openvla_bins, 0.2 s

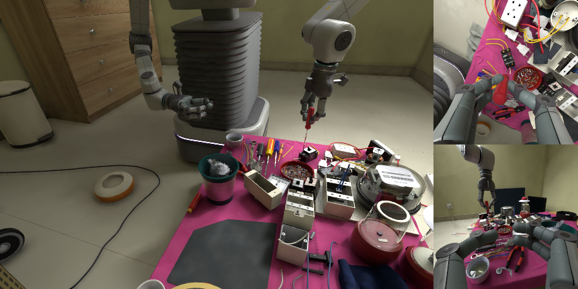R -28 -120 745, 88 24 -42, -48 49 -72, 21, tips 0 -20 129, 12 18 130, -12 19 130. L 297 -83 698, 2 79 62, 13 61 -78, 4, tips 0 10 145, 12 -11 146, -12 -11 146. Camera 750, -4 -84 -55

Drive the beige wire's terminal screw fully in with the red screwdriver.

128 128 128 128 128 128 44 128 128 128 128 128 128 128 128 128 128 129 129 128 128 128 0 128 128 128 128 128 128 128 128 128
